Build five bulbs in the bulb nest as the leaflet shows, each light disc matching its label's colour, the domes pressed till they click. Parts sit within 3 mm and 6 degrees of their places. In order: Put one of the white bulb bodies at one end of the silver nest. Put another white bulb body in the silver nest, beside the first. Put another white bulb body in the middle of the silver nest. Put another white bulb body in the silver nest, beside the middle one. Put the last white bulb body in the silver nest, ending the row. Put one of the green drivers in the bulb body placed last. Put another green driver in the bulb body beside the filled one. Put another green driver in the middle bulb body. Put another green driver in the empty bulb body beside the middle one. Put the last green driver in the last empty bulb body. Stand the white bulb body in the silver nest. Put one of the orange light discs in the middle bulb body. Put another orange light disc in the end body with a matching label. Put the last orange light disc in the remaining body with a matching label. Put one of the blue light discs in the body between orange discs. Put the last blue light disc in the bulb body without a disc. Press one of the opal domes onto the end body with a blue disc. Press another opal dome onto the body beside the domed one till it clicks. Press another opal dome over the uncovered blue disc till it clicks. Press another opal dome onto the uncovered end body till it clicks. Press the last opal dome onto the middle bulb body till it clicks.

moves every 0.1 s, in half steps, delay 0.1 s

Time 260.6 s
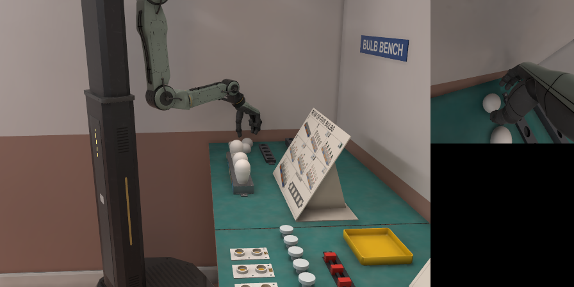C516 R537627753500600500579500561072t519511649i531601650m508602650r487549579e444570683

R500544500
R500542500t500502500i500499500m500498500
R498534499t500506500i500495500m500495500
R500522500t500509500i500492500m500492500
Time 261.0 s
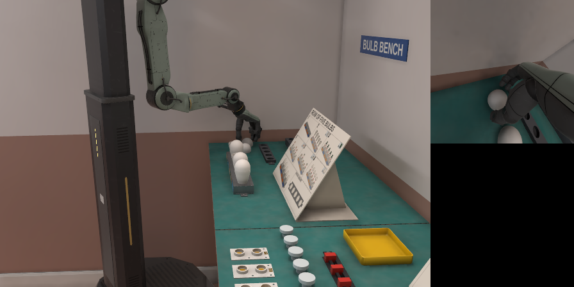C516 R536636753500600500579500561070t520511649i531601650m508601650r487549579e444570684

R500510500t500511500i500489500m500490500
Rt500511500i500489500m500489500
Rt500499500i500499500m500499500
Rt500503499i500499499m500499499r500500499
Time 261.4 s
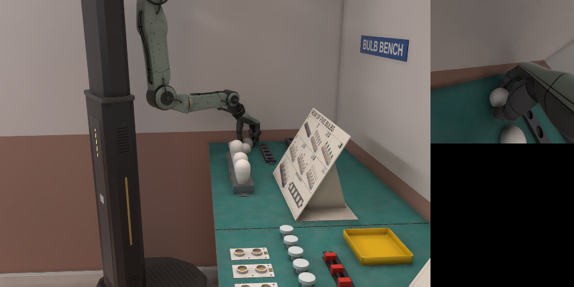C516 R536638753500600500579500561049t520521649i531589650m508590650r487549579e444570684

Rt501509499i500497499m500497499r500500496
Rt501513498i499493499m500493498
R500496500r500500496
R499474497500498500500t500512498i499493499m500492498r500500497
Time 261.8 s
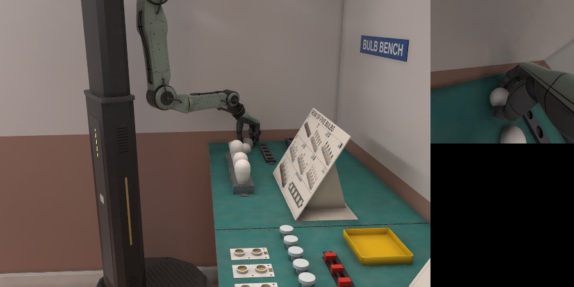C516 R536638753500600500579500561048t520523649i531589650m508590649r487549576e444570684

R498446493500494500500r500500497
R492426474500490500500m499493499r500501497
R485420452499486502500r500501497
R476436428499482502500
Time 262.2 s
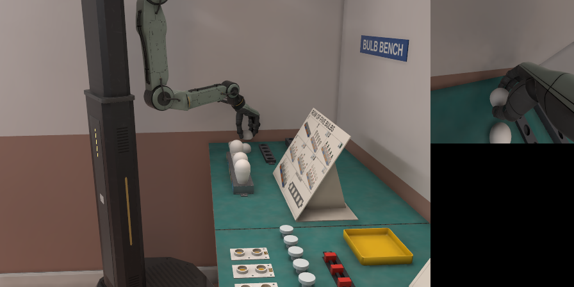C516 R535625749501600500576499565047t519523648i531589650m508590650r487549572e442570682

R470458409499478502500r500501497
R468474400499478502500
R469480399499478502500
R468484400499478502500r500501499
